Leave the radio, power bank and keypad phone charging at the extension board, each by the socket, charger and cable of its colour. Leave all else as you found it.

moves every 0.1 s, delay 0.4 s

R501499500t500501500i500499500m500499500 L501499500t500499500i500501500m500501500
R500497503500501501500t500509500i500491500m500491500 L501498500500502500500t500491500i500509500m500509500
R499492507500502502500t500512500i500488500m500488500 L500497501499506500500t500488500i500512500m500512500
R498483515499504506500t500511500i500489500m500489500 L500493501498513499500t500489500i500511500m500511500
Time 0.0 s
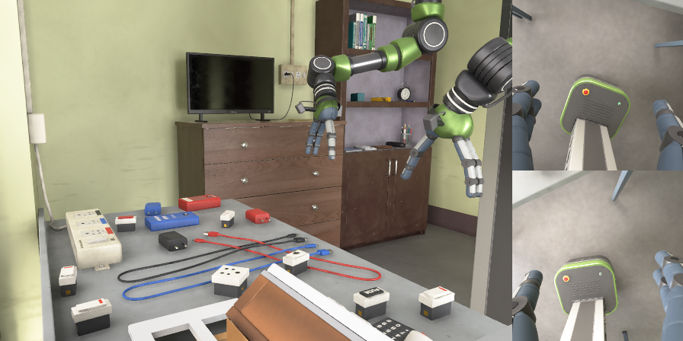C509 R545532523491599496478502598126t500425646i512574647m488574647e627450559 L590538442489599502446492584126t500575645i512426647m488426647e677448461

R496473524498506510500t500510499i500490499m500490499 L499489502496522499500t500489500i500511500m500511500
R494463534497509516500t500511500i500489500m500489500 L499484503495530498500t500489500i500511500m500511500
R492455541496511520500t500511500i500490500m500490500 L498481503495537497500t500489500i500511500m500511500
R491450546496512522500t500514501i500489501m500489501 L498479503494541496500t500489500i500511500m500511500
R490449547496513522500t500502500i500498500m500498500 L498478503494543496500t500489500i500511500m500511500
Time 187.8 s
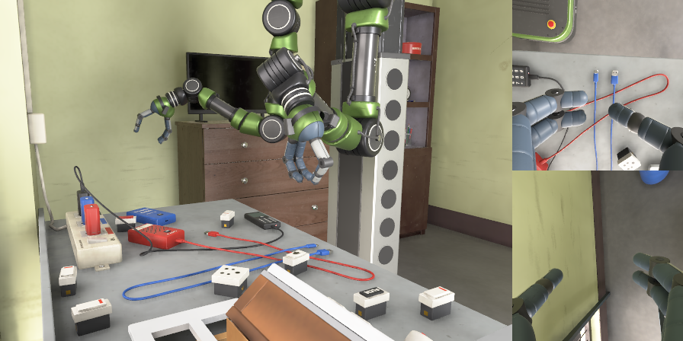C509 R400526628450586506578542546082t500450646i512549647m488549647e518520613 L526538441511599502543497410021t500520630i512481630m488481630e568520510

R501474500e500474500 L501474500e500474500
R501477500e501474500 L501477501e501474501
R501483500e503477499 L501483501e502477502
hold
hold
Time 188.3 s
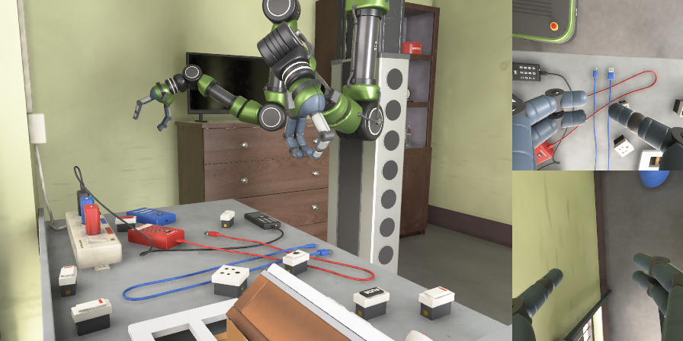C509 R400514628450586506578542546082t500450646i512549647m488549647e517509613 L526526441511599502543497410021t500520630i512481630m488481630e567509509

hold
hold
L500505500
L501513500499500501500
L501527500498500502500
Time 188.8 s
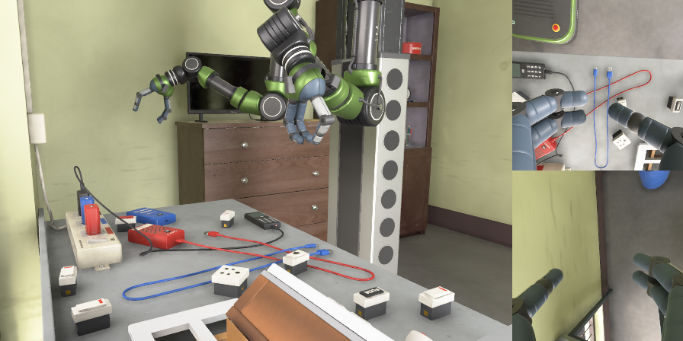C509 R400507628450586506578542546082t500450646i512549647m488549647e518501613 L526519441511599502543497410021t500520630i512481630m488481630e568501510

L501540500498499503500
L501553500
L501561500500499501500
L501564500502499499500
L500563500504498498500
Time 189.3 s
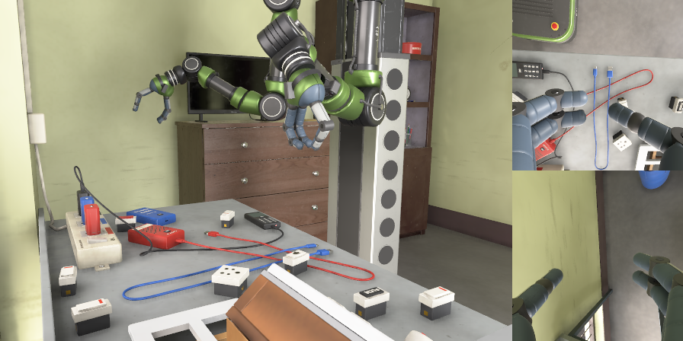C509 R399507628450586506578542546082t500450646i512549647m488549647e518501613 L526523441510599501543497410021t500520630i512481630m488481630e570501511

L500555500504499498500
L500544499503499498500
L501530500
L501518500
L501509500
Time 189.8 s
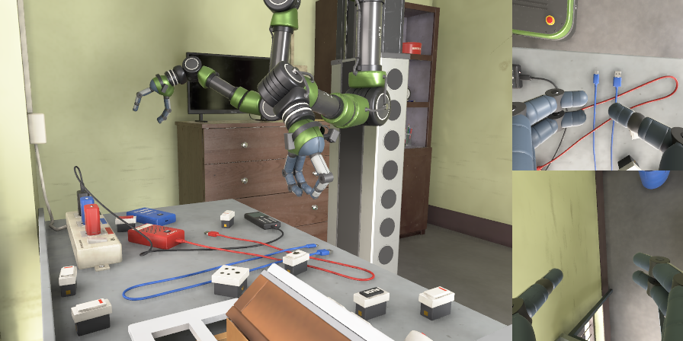C509 R400507628450586506578542546082t500450646i512549647m488549647e518501613 L526548441510599503545498411021t500520630i512481630m488481630e573501515

hold
hold
hold
L501503501
L501508501501499500500
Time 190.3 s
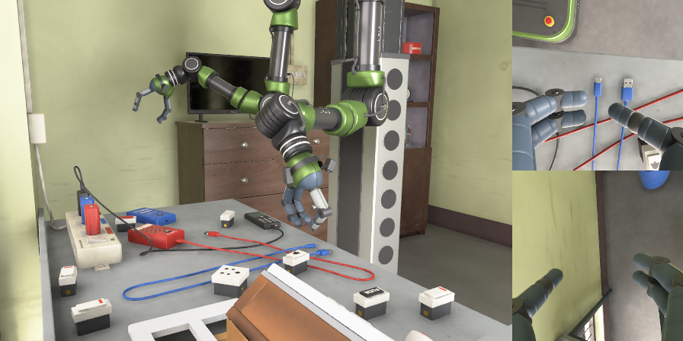C509 R399507628450586506578542546082t500450646i512549647m488549647e518501613 L526561440512599506546500411021t500520630i512481630m488481630e572501514

L501514501
L501519500
L501519501500499500500
L501517501
L501512501
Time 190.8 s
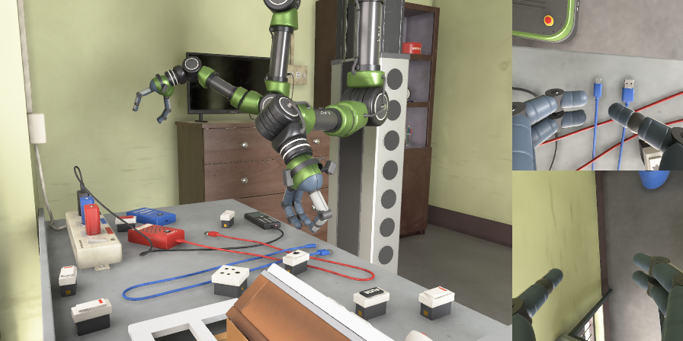C509 R400507628450586506578542546082t500450646i512549647m488549647e518501613 L526563441512599506546500411021t500520630i512481630m488481630e572501514

L501509500
L501506500
hold
hold
hold
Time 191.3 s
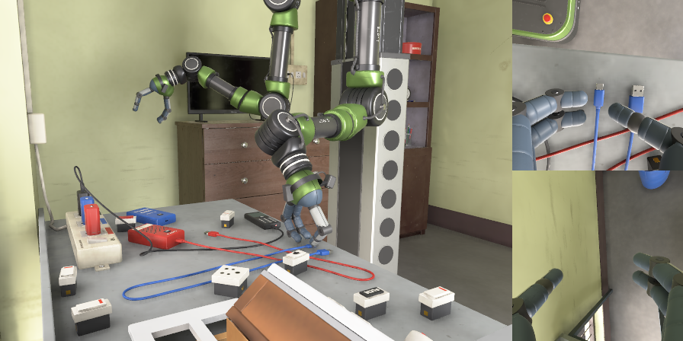C509 R400507628450586506578542546082t500450646i512549647m488549647e518501613 L526570441512599507547500412021t500520630i512481630m488481630e571501513

Lt500495500i500505500m500505500
hold
Lt500495500i500505500
Lt500495500i500505500m500505500
Lt500495500i500505500m500505500
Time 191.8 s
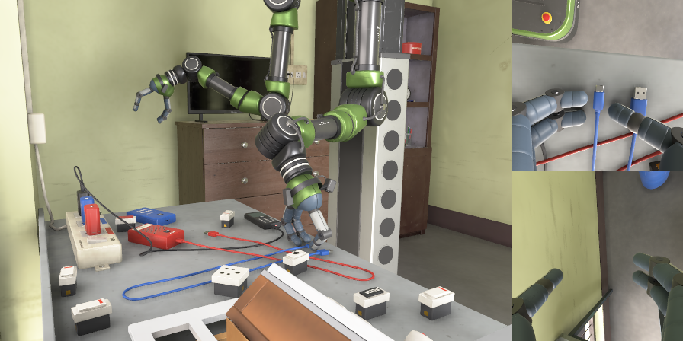C509 R400507628450586506578542546082t500450646i512549647m488549647e518501613 L526572441512599507547500412021t500520629i512481630m488481630e571501513

Lt500495500i500505500m500505500
Lt500501500i500499500m500505500
Li500499500m500505500
Lt500502500m500505500
Lm500505500
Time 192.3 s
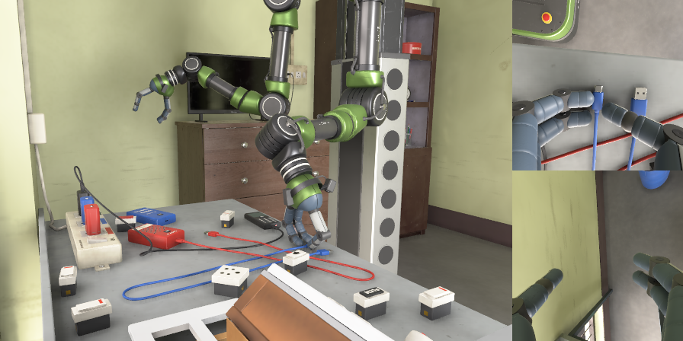C509 R400507628450586506578542546082t500450646i512549647m488549647e518501613 L526572441512599507547500412007t500512629i512488631m488488630e571501513

Lt500499500i500501500m500501500
Lt500496498i500503498m500502498
L501501500
hold
hold
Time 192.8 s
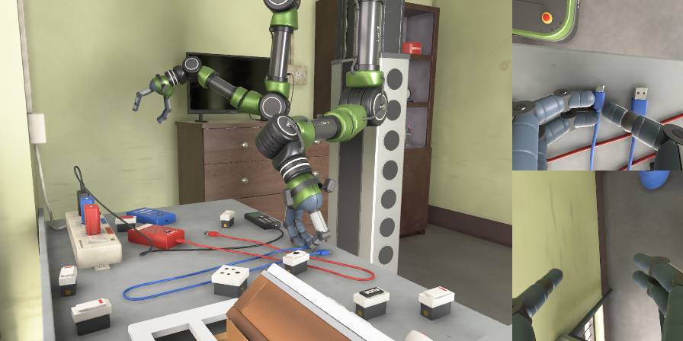C509 R400507628450586506578542546082t500450646i512549647m488549647e518501613 L526572441512599507547500412005t500513629i512488631m488494631e571501513

hold
hold
hold
L501498500
L501495500
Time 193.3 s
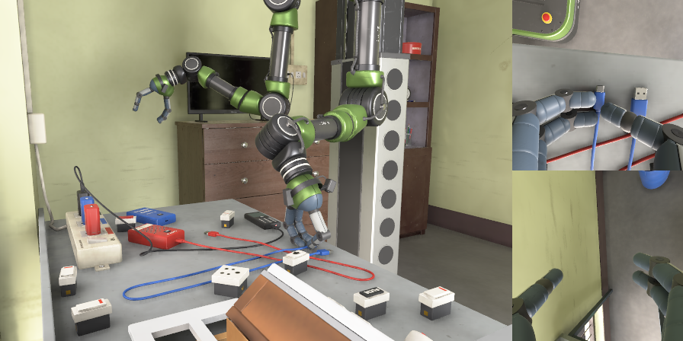C509 R400507628450586506578542546082t500450646i512549647m488549647e518501613 L526572441512599507547500412003t500512629i512490630m488494630e571501513

L501490500i500502500
L501484500
L500481500t500498499i500502500m500502499
L501482500t500497499m500503499
L501488500i500502499
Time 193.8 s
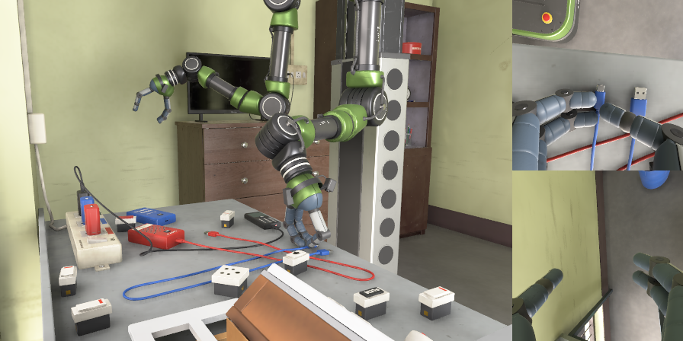C509 R400507628450586506578542546082t500450646i512549647m488549647e518501613 L526571441512599507547500412001t500510628i512490629m488494630e571501513

Lt500496498i500502499m500504498
Lt500496498i500503499m500505498
Lt500496498
Li500502499m500506497
Lt500495497i500502499m500507496
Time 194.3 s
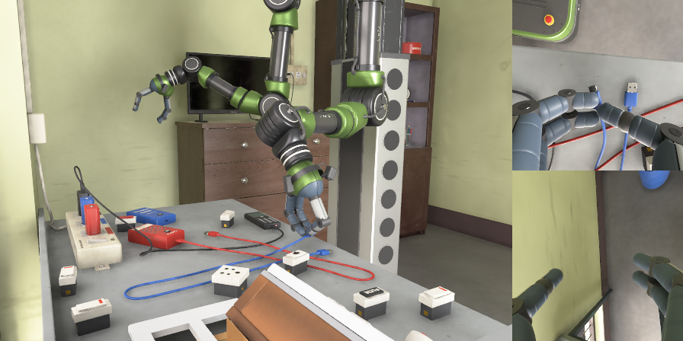C509 R400507628450586506578542546082t500450646i512549647m488549647e518501613 L526565441512599507547500412000t500509628i512493629m488495630e572501513

L500501500i500502499
L500504500t500494497i500502499m500508495
L500509500i500502499
L501513501t500493496i500503499m500509495
L501513501t500492496m500510494
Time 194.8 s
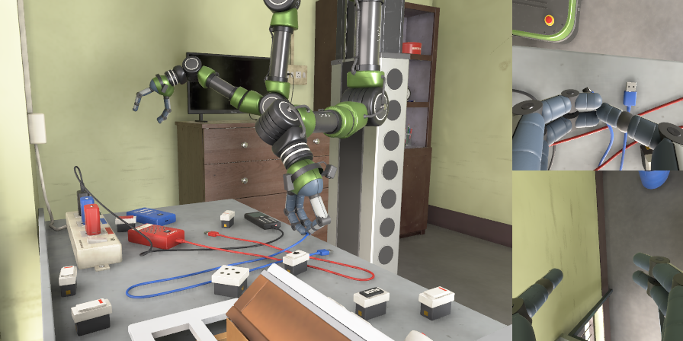C509 R400507628450586506578542546082t500450646i512549647m488549647e518501613 L526565441512599507547500412000t500508627i512495628m488495630e572501513

L501510500t500492495i500503499
L501506500t500491495m500511493
Lt500491494i500504498m500512492
Lt500490494m500513492
Li500504498
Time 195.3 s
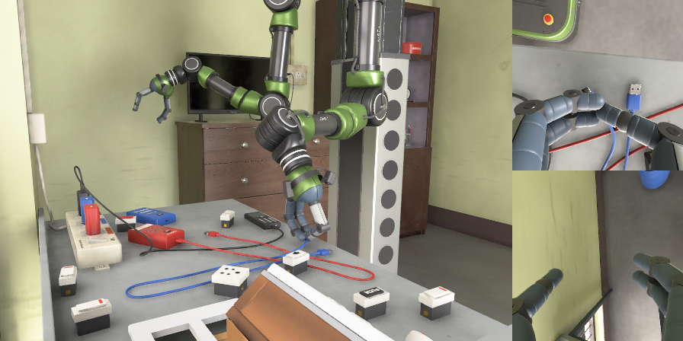C509 R400507628450586506578542546082t500450646i512549647m488549647e518501613 L526568441512599507547500412000t500507628i512498627m488495631e571501513

Lt500489493m500514491
Li500505497
Lt500491494i500504498m500512493
Lt500497498i500501499m500504498
Lt500501500i500499500m500499500
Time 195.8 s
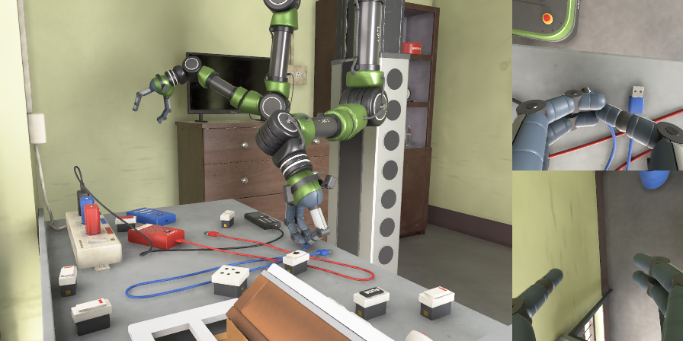C509 R400507628450586506578542546082t500450646i512549647m488549647e518501613 L526570441512599507547500412000t500507628i512499627m488495631e571501513

Lt500502500i500497500m500498500
Lt500504500i500496500m500496500
Lt500510501i500489501m500489500
Lt500511501i500486502m500488499
Li500488502
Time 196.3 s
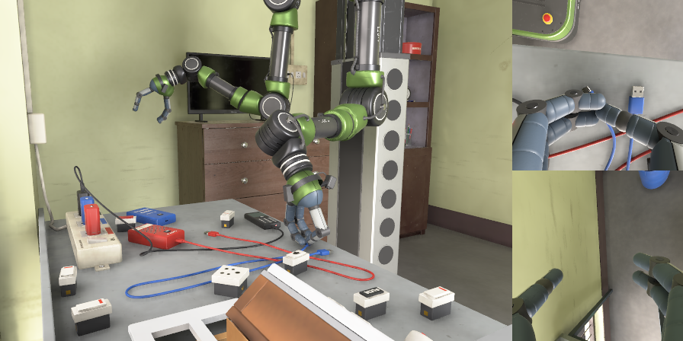C509 R400507628450586506578542546082t500450646i512549647m488549647e518501613 L526570441512599507547500412000t500507628i512498628m488495631e571501513

hold
Li500496501
hold
hold
hold
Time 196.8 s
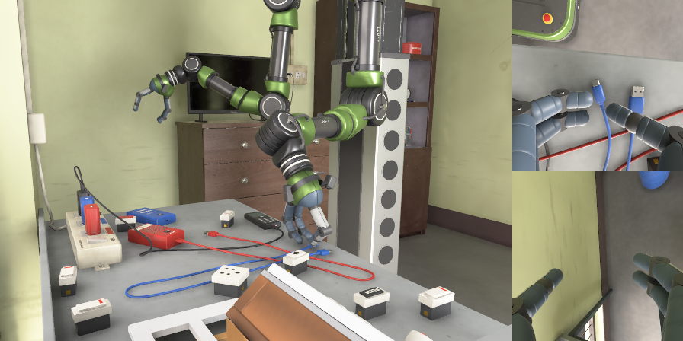C509 R400507628450586506578542546082t500450646i512549647m488549647e518501613 L526570441512599507547500412017t500518629i512485629m488483630e571501513

hold
hold
hold
hold
L500497500
